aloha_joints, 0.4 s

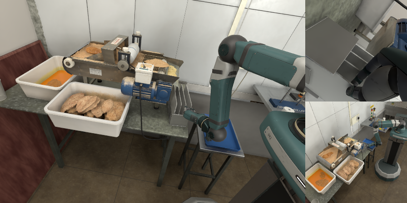R joints 65 85 117 -104 -84, 235 -441 894, -20 -96 -17, 98 -21 0, 0, tips 16 44 123, 16 56 124, 6 44 71. Torso joints 815. Base. Camera 514 280 1465, -7 -80 -60, -99 -1 12
[1.126, 1.487, 2.034, -1.809, -1.465, 0.00, 0.016, 0.044, 0.123, 0.016, 0.056, 0.124, 0.006, 0.044, 0.071, 0.815, 0.000, 0.000, 0.000]

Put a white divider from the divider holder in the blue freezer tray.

[1.130, 1.408, 2.117, -1.813, -1.465, 0.00, 0.018, 0.067, 0.111, 0.021, 0.031, 0.112, 0.006, 0.044, 0.067, 0.815, 0.000, 0.000, 0.000]
